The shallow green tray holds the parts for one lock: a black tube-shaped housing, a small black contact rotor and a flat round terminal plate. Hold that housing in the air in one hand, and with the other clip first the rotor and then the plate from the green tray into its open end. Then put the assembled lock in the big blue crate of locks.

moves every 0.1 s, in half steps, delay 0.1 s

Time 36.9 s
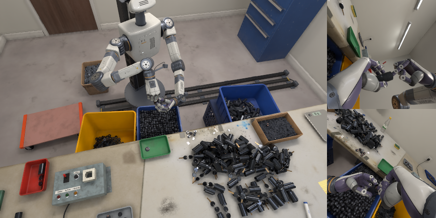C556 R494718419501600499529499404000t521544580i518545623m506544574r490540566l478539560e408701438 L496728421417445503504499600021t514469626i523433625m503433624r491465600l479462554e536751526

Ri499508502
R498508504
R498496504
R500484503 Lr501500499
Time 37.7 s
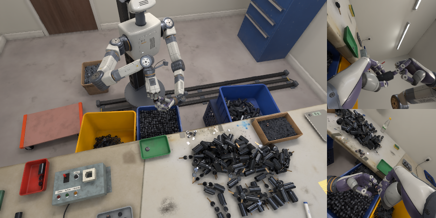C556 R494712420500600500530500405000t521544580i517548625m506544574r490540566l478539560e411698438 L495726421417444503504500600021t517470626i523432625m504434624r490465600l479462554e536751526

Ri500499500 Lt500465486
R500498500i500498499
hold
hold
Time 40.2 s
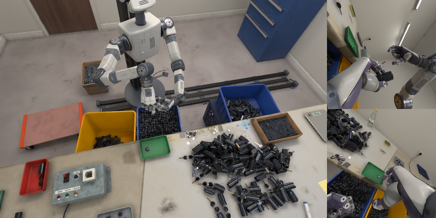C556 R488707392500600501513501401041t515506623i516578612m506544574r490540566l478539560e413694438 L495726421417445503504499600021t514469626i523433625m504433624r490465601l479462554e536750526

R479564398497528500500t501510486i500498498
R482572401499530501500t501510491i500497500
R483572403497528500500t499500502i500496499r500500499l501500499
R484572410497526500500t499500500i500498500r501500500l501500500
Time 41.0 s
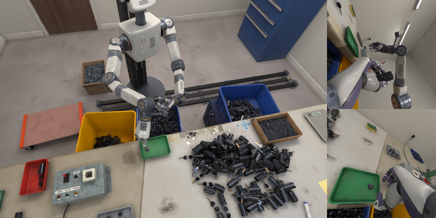C556 R482734356500600501481501402021t516521606i517570607m506544573r490540565l479539559e426701437 L495726421417444503504499600021t514469626i523433625m504433624r490465601l479462554e535750526

R495568470i499502501m500500501l500500501
R498544483
hold
hold
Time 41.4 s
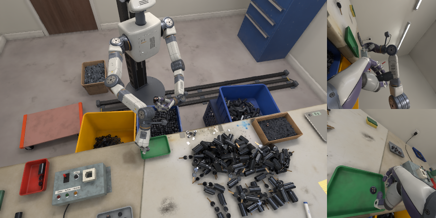C556 R481745351500600500480500402020t517522606i517571608m506544574r490540566l478539560e429706437 L495726421417444503504499600021t514469626i523433625m504433624r490465601l479462554e536750526

R500498500
hold
hold
hold
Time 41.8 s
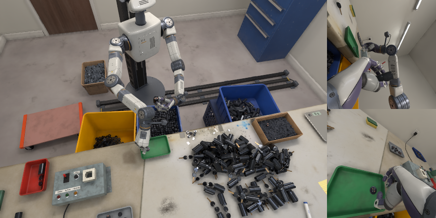C556 R481745351500600500480500402021t517522606i517572608m506544574r490540566l478539560e429706437 L495726421417445503504499600021t514469626i523433625m504433624r490465601l479462554e536750526

R501524501
R501548501e499516499
R500556500e497516500
R500540500
R499528501
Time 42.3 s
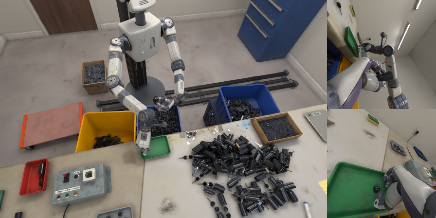C556 R481752351500600500480500402021t517522606i517572608m506544574r490540566l478539560e429708437 L495726421417445503504499600021t514469626i523433625m504433624r490465601l479462554e536750526

R500522500
R500518500
R500516500
R500512500
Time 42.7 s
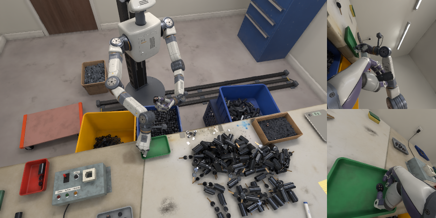C556 R481756351500600500480500402021t517522606i517572608m506544574r490540566l478539560e429710437 L495726421417445503504499600021t514469626i523433625m504433624r490465601l479462554e536750526

hold
R500504500
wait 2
Rt500504501i500496501
hold
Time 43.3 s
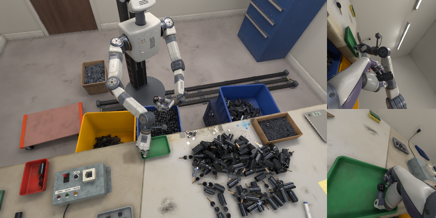C556 R481758351500600499480500402020t517522606i517571607m506544574r490540566l478539560e429711438 L495726421417445503504499600021t514469626i523433625m504433624r490465601l479462554e536750526

Rt501504500i501495500
Ri501495500
Rt500502500i500495500
Rt500498500i500498500
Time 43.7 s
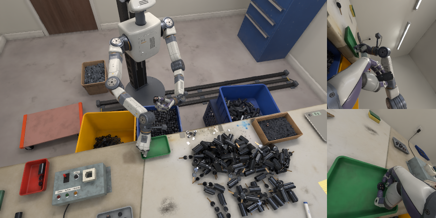C556 R481758351500600500480500402013t517527606i518566607m506544574r490540566l478539560e429711438 L495726421417445503504499600021t514469626i523433625m504433624r490465601l479462554e536750526

Rt500501499i500498499
Rt500504498i501496498m500500497r500500497l501500497
Rt500507498i501494498
Rm500500497r500500497
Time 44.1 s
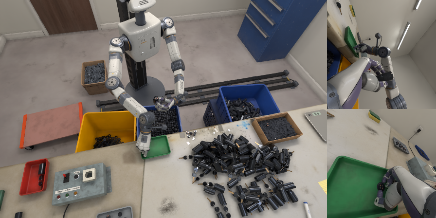C556 R481758351500600500480500402013t517526606i518565607m506544573r490540565l479539559e429711438 L495726421417445503504499600021t514469626i523433625m504433624r490465601l479462554e536750526

Rt500508497i501491497m500500497r500500497l501500498
Rm500500497l501500498
R500504500m500500497r500500497l500500498
Rm500500497r500501497l500500498
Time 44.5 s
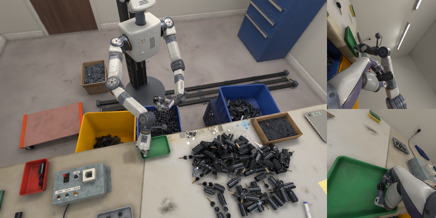C556 R481758352500600500480500402013t517527607i517565608m506544569r490540561l479539556e429711438 L495726421417445503504499600021t514469626i523433625m504433624r490465601l479462554e536750526

hold
Rm501500497r500501498l500501498
R500496500
R500484500
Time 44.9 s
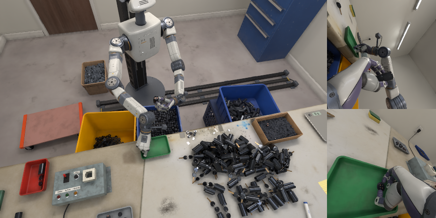C556 R481758352500600500480500402013t517527607i517566608m506544565r490541558l479540553e429711438 L495726421417445503504499600021t514469626i523433625m504433624r490465601l479462554e536750526

R501460504500498500500m500501498r500501498l500501499
R501438510500494500500t500506497i501492497
R503418516500492500500t500503498i501495498r500501499l500501499
R504412523500490500500m500500501r500501500
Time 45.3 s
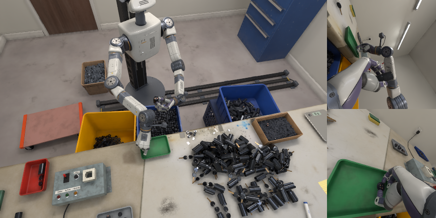C556 R481751352500600500482500402013t517527607i517565608m507545563r490542556l478541552e427709437 L495726421417444503504499600021t514469626i523433625m504433624r490465601l479462554e536750526

R508412536500486500500l501500500
R508418552501484501500m500500502r500500501l501500501
R514424570501480501500e456474499
R515434580501480501500t499504498i501494497r499500500e453478504
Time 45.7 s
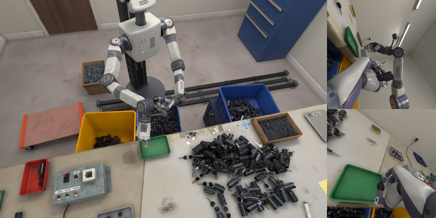C556 R482734359500600499490499400013t518527607i517565608m507545564r490542557l479541552e422703437 L495726421417445503504499600021t514469626i523433625m504433624r490465601l479462554e536750526

R517438586501478499500i501493497m500500499r499501499l500500499e457480503
R517442586501480499500t499505498e466482504
R519438588501478499500t500506497i502492496
R516440587501480501500t500507497i502491496m500500499
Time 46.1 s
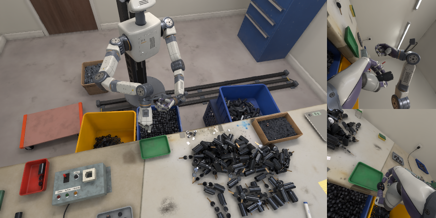C556 R485721375500600499504499400013t517527607i517565608m507545564r490543556l478542551e413699437 L495726421417445503504499600021t514469626i523433625m504433624r490465601l479462554e536750526

R516444587501480501500
R517448589503480500500
R519462588503482500500
R519474588503484500500
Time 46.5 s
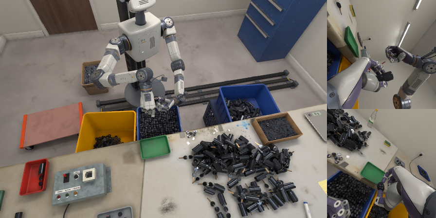C556 R488710393500600499518499402013t517527607i518565608m507545563r490543556l478542551e410696438 L495726421417445503504499600021t514469626i523433625m504433624r490465601l479462554e535750526

R517492586503488500500
R516502585501490499500
R516510582500492500500e503498500
R515510575501492501500e503494500
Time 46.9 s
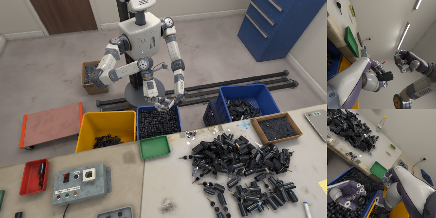C556 R491707410500600500527499404013t517527607i518565608m507545563r490543556l478542551e409695438 L495726421417445503504499600021t514469626i523433625m504433624r490465601l479462554e535750526

R510508550t500506497i501492496e503494500
Rt500505498i501493497e504504499
Rt500502499i501495498
R501500499m500500501
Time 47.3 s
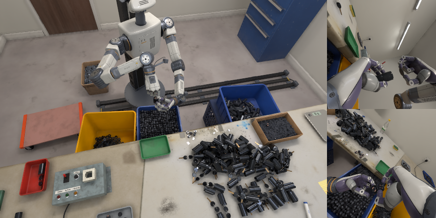C556 R493709420500600500530500405013t517527607i518565608m507545563r490543556l478542551e410695438 L495726421417445503504499600021t514469626i523433625m504433624r490465601l479462554e536750526

Ri500495498r500500501l500500501
Rt499503498m500500502
hold
R500508500
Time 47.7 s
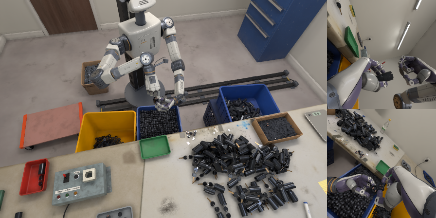C556 R493709420500600500530500405013t518527607i517565608m507545564r490543557l478542552e410695438 L495726421417445503504499600021t514469626i523433625m504433624r490465601l479462554e536750526

R500520500
R500530500
R500532500
R500530500
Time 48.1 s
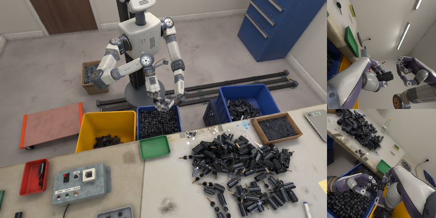C556 R493712420500600500530500405013t517527607i517565608m507545565r490543557l478542552e410697438 L495726421417445503504499600021t514469626i523433625m504433624r490465601l479462554e536750526

R500526500
R500518500
hold
hold
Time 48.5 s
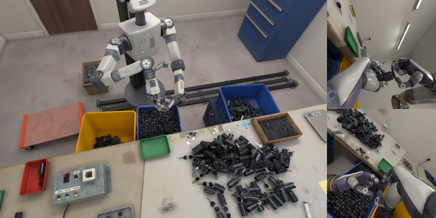C556 R493717420500600500530500405013t517527607i517565608m507545565r490543557l478542552e409699438 L495726421417445503504499600021t514469626i523433625m504433624r490465601l479462554e536750526

hold
R500504500i501494497
R500510500t500505498m500500499
R500516500i501493497r500500499l501500499
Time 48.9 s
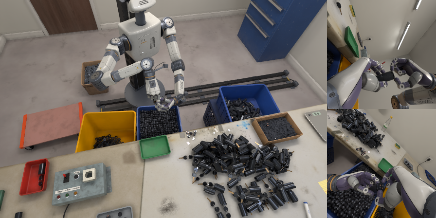C556 R493718420500600500530500405013t517527607i517565608m507545565r490543557l478542552e408700438 L495726421417445503504499600021t514469626i523433625m504433624r490465601l479462554e536750526

R500518500m500500498
R500520500500500500500t500506497i502492496 Lt506466487r500499500
R500524500t500508497i502491496 Lr500499501
R499526501t500509496i502489495 Lr500498501
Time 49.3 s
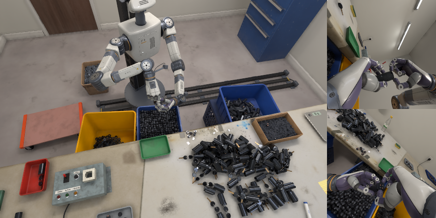C556 R494720420500600500530500405013t517527606i518566608m507545563r490543556l478542551e408701438 L496727421417445503504499600021t513469626i523433625m503433624r490465601l479462554e536750526

R499530501t500510496i502488495r500501499 Lt507466487r500498502
Rt500511496i502487494 Lr500498503
Rt501509498i502489496 Lr500498504
Rt501506500i501491498m500500501r500500501
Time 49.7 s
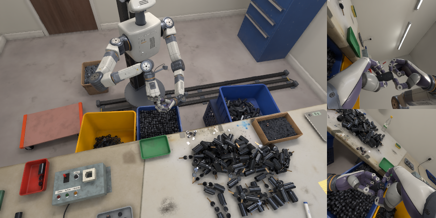C556 R494721420501600499530499405013t517528605i518566607m507545563r490543556l478542551e407702438 L496728421417445502504499600021t514469626i523432625m503433624r491465601l479462554e536750526

Rt500502500i500494499m500500502r500499502l500499502
Rm500499504r500498503l500499503
R500518500t500502501m500499504r500499503l501499503
R500510500e497496500
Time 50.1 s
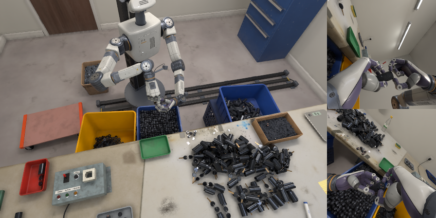C556 R494721420501600499530499405012t517528604i517567607m507544566r490542559l478541553e407702438 L496728421417445503504499600021t514469626i522432625m503433624r491465601l479462554e536750526

R499502501i501494499m500500502r500500502l501500502
R499496501
R499494501
R500490500 Lr499500499
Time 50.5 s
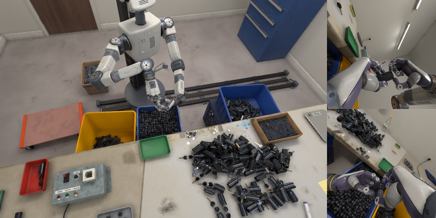C556 R493719420500600500530500405012t517528605i517566608m507544569r490542561l479540556e407700438 L496726421417445503504499600021t515469626i523432625m503433624r491464603l479462554e535750526

R500490500 Lt505466487r499501497
Rt500502499m500500501r500499501 Lt504466487
Lt503466486r500500499
Lt502465486r500500501
Lt501465486
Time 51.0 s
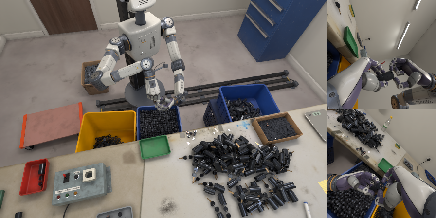C556 R493718420500600500530500405012t517528606i517566608m507544569r490541562l479540556e408699438 L495726421417444503504500600021t516469626i523432625m504433624r490464600l479462554e535750526

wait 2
Rt500501499i500497499
Rt500500499i500499500
Rt500498500i500502500
Rt500495501i500505500
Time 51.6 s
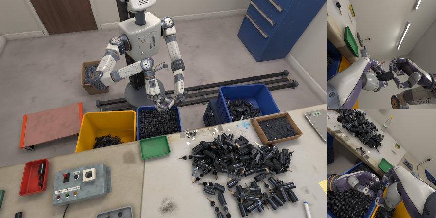C556 R493718420500600500530500405013t517527607i517566608m507544570r490541562l479540556e408699438 L495726421417444503504500600021t515469626i523432625m504433624r490464601l479462554e535750526

Rt499491502i499509500m500500501r500500501l500500501
Rt499494500i499507499m500500503r500500502l500500502
Rm500500503
Rt500500499m499500503r500500502
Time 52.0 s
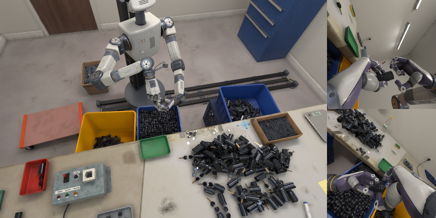C556 R493717420500600500530500405025t516519607i516574608m507544572r490541563l479540557e408699438 L495726421417445503504499600021t514469626i523432625m504433624r490464601l479462554e535750526

R500498500r500500502l500499501
R500496500m500500501
R500478500l500499501
R499454499
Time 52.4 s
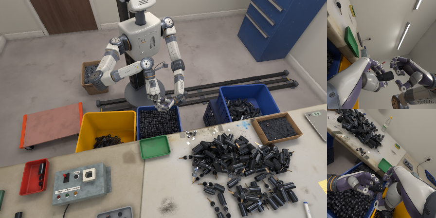C556 R493717420500600500530500405025t516519607i516575607m506544574r490541565l479539559e408699438 L495726421417445503504499600021t514469626i523432625m504433624r490464601l479462554e535750526

R482436489l500500501
R453440474
R423454458
R404466449
